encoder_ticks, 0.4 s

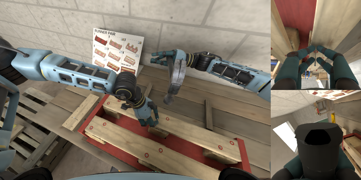R joints 89 56 -98 88 9 47 -85, 565 -101 247, 21 98 0, -31 7 -95, 0, tips 19 23 127, 19 33 141, -19 13 140, -19 -11 139. L joints 108 24 -107 123 -77 45 79, 303 -75 103, -10 -47 -87, 97 -23 1, 2, tips 19 9 130, 19 -9 130, -19 -11 131, -19 9 131. Torso joints 631. Base. Head 0 50. Camera 131 -1 514, 63 0 -77, 0 -100 0
3056,2691,929,3051,2147,2578,1083,0,19,23,127,19,33,141,-19,13,140,-19,-11,139,3271,2326,832,3451,1172,2558,2950,2,19,9,130,19,-9,130,-19,-11,131,-19,9,131,631,0,0,2048,2049,2622

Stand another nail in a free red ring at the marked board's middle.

3069,2691,918,3054,2142,2576,1116,0,18,56,90,19,-25,123,-20,1,137,-19,-11,139,3273,2351,831,3465,1176,2562,2937,39,19,32,130,19,-32,130,-19,-28,131,-19,28,131,632,0,0,2048,2048,2622
